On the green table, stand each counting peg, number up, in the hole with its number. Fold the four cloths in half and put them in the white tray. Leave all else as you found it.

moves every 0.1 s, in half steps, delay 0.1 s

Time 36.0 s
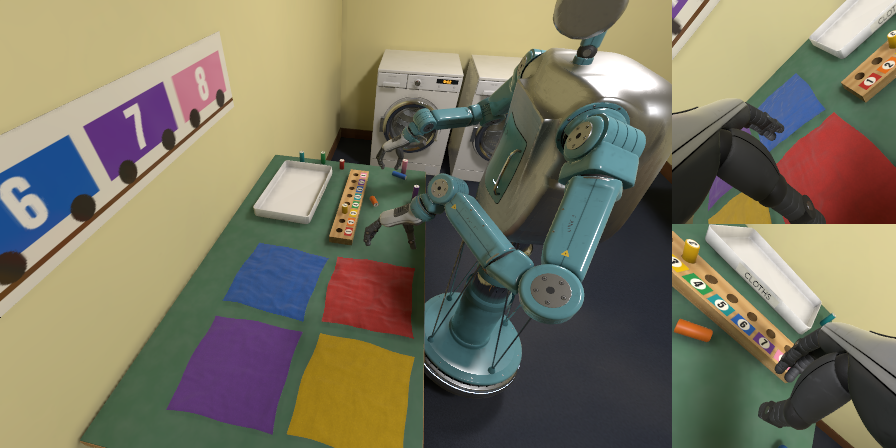C541 R558677549500600500402500520038t515520625i522573625m504574625e653624567 L536654412500600500598500479096t515512623i521394624m504394625e592617341

R553500560
R553500560
R552502558
R550506554
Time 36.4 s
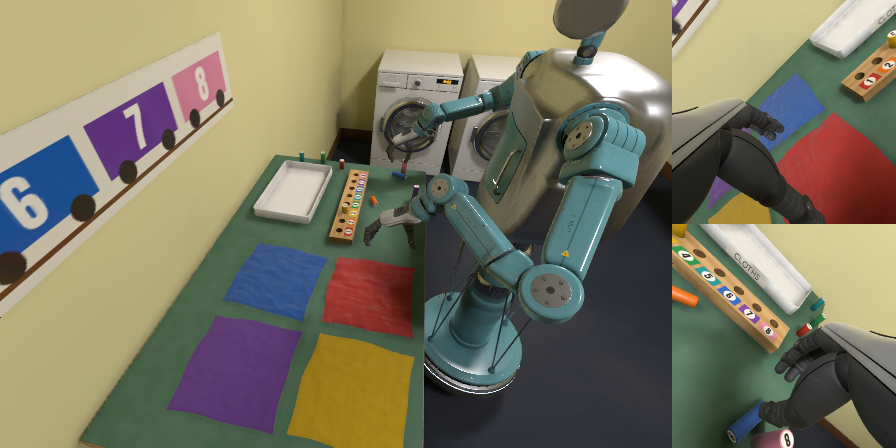C541 R569677562500600500402500520038t515520625i522573625m504573625e664612575 L536654412500600500598500479096t515512623i521394624m504394625e592617341

R534526538
R515542519503500501500
R506540506
R501528502
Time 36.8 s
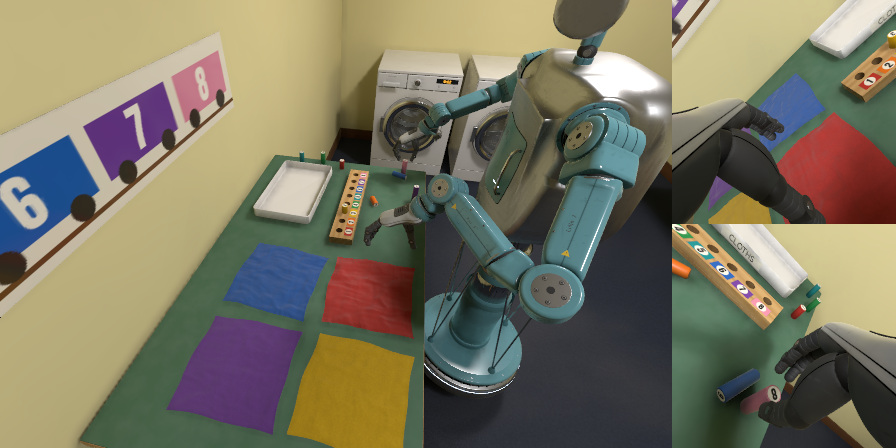C541 R575682568499600500402499520038t515520625i522573625m504574625e667610575 L536654412500600500598500479096t515512623i521394624m504394625e592617341

R500520500
R500516500
R500512500
R500510500
